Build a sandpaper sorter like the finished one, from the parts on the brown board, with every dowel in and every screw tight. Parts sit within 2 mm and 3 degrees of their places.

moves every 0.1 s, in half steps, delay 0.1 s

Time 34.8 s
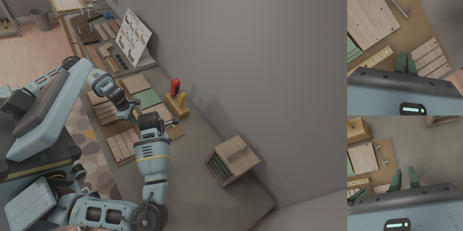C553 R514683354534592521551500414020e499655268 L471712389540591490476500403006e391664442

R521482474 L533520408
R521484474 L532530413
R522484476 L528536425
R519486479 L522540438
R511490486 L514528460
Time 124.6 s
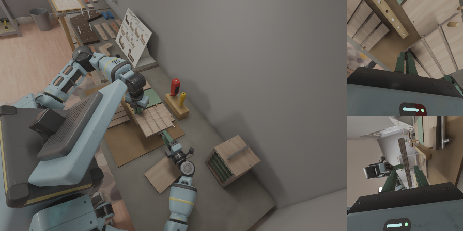C553 R510698371449500586501600500045e514703251 L473695399499600499594500466006e407645441

R500502500
hold
hold
R481504521499500504500e497514516
R462508541498500506500e494530536
R461506545e491532539
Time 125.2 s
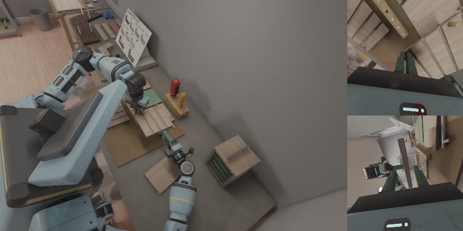C553 R507699374449500586499600499045e514705254 L473696399499600499594500466006e407645441

R471500539499500502500e491526536
R475500534e492522535
R478500534e496512533
R487500523
hold
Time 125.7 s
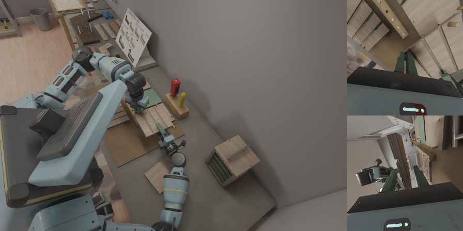C553 R499700384448500586497600498045e512710263 L473696400499600499594500466006e407645441

hold
R500500497500500500460
R498500499500500500460
R500500500500500500460
hold
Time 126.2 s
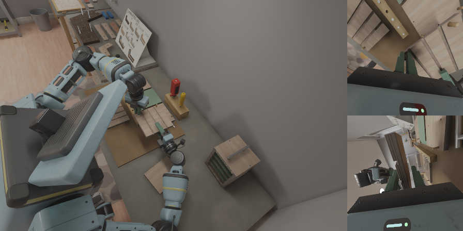C553 R499700384449500586497600498027e512710262 L473696399499600499594500466006e407645441

R500500500
hold
L500496500500500497500
hold
hold
L500500500500500500514
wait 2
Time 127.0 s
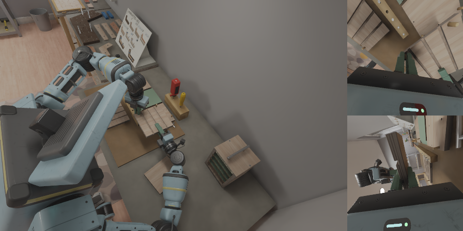C553 R499700385448500586497600498015e512710262 L473696400499600499594501466016e407645441

L500500500
L500494500
L500470500e498480493
R502496494498500499500 L496446505
R512494466484498487500 L475458537
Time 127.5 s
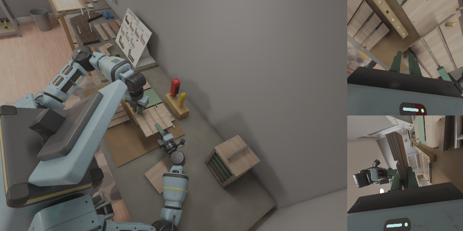C553 R499700385449501586498600498015e512709262 L473693400499600499594500466021e407643441

R523492436467494474500 L454486573
R530490421458494469500 L440498590
R532488416457496468500e520396444 L446502580501504498540e425516529
R535490412457494468500e511406452 L484518520502526491540e466512514
R536492414458494466500e505420463 L524532455504548485540e514512501
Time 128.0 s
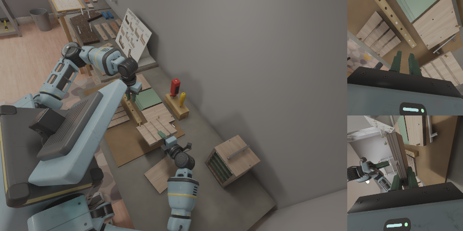C553 R505698369450536578520593469015e518689250 L462688417500600499594499465021e391645447

R539496413460494467500e500432469 L544538423504558483534e542512493
R539498411458494469500 L548538418502562481500e546516491
R537500409457496468500 L544538420504562480500e544514490
R537502409457496468500 L543538419504560480500
R539504411457494468500 L543538419504560480500
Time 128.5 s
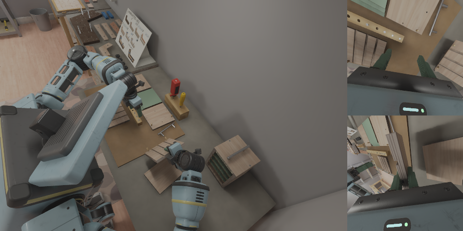C553 R515697344464577552547563438015e518670242 L471697400516599498562488423070e400649446

R540506409457494468500 L543538419502562481500
R540504409460494467500 L541538420502560481500e549522481
R539506411460494467500 L543538419504560480500
R533526424461494471500 L541536417504560480500
R525542443468494476500e498496499 L541538417502562481500
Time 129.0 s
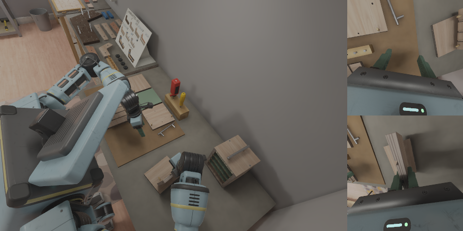C553 R526698319490598515563518424015e516662237 L483708377529595488507485401070e414655441

R514534470480496486500e500500500 L540538419502562481500
Re500498500 L540538419504560480500
L538536418504560480500
L536540421504560480500e546536462
L528552440501550483500e534542471
